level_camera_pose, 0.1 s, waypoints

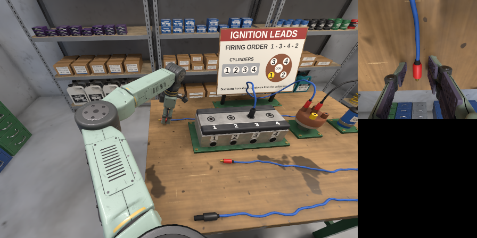R -66 515 592, -20 98 -1, 6 0 -100, 40. Base. Head -6 42. Camera 540, 0 66 75, 100 0 0
R483629398480598499506500400040 B500500500 E500500

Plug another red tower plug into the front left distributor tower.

R483629398480598500505501400040
